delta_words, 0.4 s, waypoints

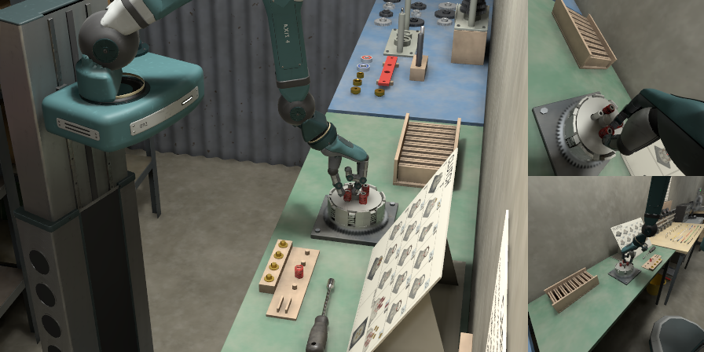R 163 947 1565, 1 100 -9, 99 0 15, 5, tips 15 32 124, 15 60 126, 6 44 67. Base. Camera 1041, -1 50 86, 100 2 0

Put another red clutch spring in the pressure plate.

R right 0 tipaway 0 open 7t500494500i499506500m500500499 B500500500
